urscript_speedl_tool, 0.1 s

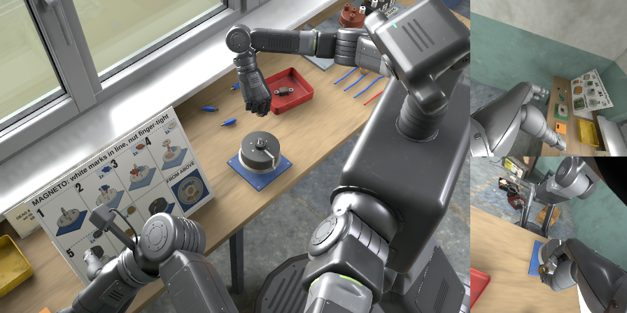R 54 1112 954, 0 100 0, 43 0 -90, 6, tips 15 31 125, 17 59 126, 7 44 63, -10 42 57, -21 41 52. L -275 775 294, -66 65 38, 38 -14 91, 96, tips 15 12 123, 21 -106 124, 4 -106 125, -13 -107 122, -28 -104 102. Base. Camera 1237, -1 81 58, 100 2 0

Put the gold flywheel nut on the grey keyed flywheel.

speedl(in_tool([-0.081, 0.093, -0.056, -0.03, 0.01, -1.61]), a=5) # right
rq_move(255) # right
set_thumb([0.000, 0.000, 0.000]) # right
set_index([0.000, 0.000, 0.000]) # right
set_middle([0.000, 0.000, 0.000]) # right
set_ring([0.000, 0.000, 0.000]) # right
set_little([0.000, 0.000, 0.000]) # right
speedl(in_tool([0.000, 0.000, 0.000, 0.00, 0.00, 0.00]), a=5) # left
rq_move(0) # left
set_thumb([0.000, 0.000, 0.000]) # left
set_index([0.000, 0.000, 0.000]) # left
set_middle([0.000, 0.000, 0.000]) # left
set_ring([0.000, 0.000, 0.000]) # left
set_little([0.000, 0.000, 0.000]) # left
set_base([0.000, 0.000, 0.00])
